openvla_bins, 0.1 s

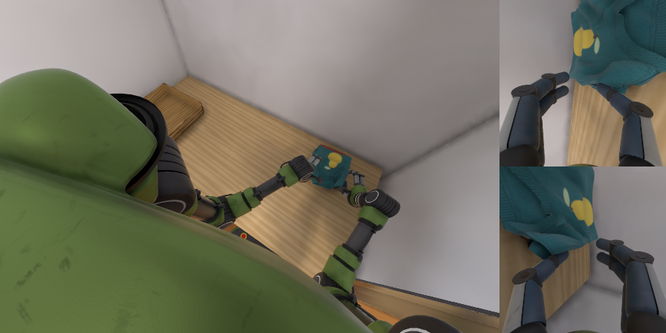R 463 57 789, 18 -54 82, 24 -78 -57, 41, tips 0 -30 145, 12 28 147, -12 28 147. L 316 -12 822, 64 -33 69, -24 77 59, 41, tips 0 30 145, 12 -28 147, -12 -28 147. Base. Camera 838, 0 -45 -89

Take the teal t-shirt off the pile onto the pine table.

128 129 129 124 128 123 67 128 129 128 128 127 128 128 126 128 128 129 128 130 126 133 66 128 126 128 128 129 128 128 130 128 128 128 128
